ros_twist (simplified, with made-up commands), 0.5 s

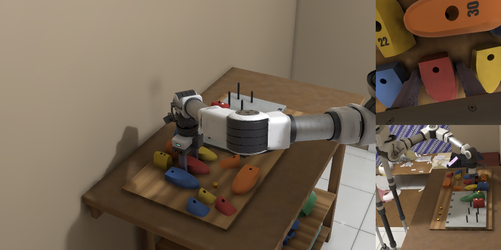R 780 22 25, 0 0 -100, -6 -100 0, 57. Base. Camera 199 1065 928, 41 -74 -54, -89 -46 -4

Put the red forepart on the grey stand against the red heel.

twist: {linear: {x: -0.001, y: -0.003, z: 0.031}, angular: {x: 0.00, y: 0.00, z: 0.00}}
gripper: {position: 0.039}
cmd_vel: {linear: {x: 0.000, y: 0.000}, angular: {z: 0.000}}
